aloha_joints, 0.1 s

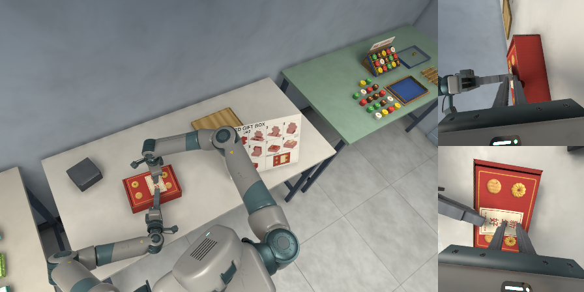R joints 89 8 -118 74 97 -63 -26, 662 -15 88, -1 0 -100, 100 0 -1, 30. L joints 46 28 -104 112 -41 -73 14, 580 -2 92, 92 -34 -20, -22 0 -98, 12. Torso joints 785. Base. Camera -33 137 1438, 46 -32 -83, -41 -90 12
[0.807, 0.480, -1.807, 1.960, -0.724, -1.279, 0.242, 0.09, 1.553, 0.144, -2.054, 1.288, 1.700, -1.103, -0.455, 0.23, 0.785, 0.000, 0.000, 0.000]

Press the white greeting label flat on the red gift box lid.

[0.811, 0.484, -1.804, 1.977, -0.725, -1.287, 0.232, 0.19, 1.573, 0.149, -2.061, 1.308, 1.706, -1.096, -0.443, 0.23, 0.785, 0.000, 0.000, -0.001]
